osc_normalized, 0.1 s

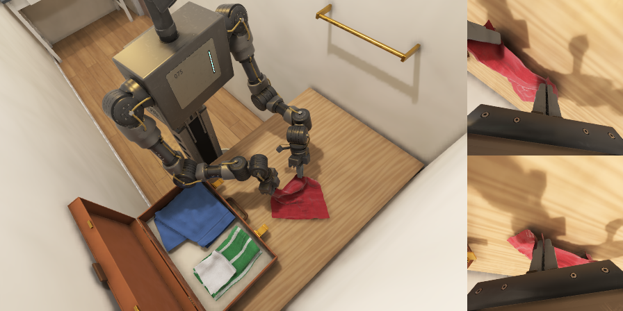R 505 -31 833, 36 5 -93, -38 92 -10, 2. L 543 103 847, 37 -30 -88, -8 93 -35, 2. Base. Camera 749 -359 1927, -41 28 -87, 74 66 -14

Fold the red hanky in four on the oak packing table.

[-0.043, 0.002, -0.018, 0.000, 0.015, -0.027, 1.00, -0.037, 0.001, 0.000, 0.028, -0.002, -0.052, 0.97, 0.000, 0.000, 0.000]
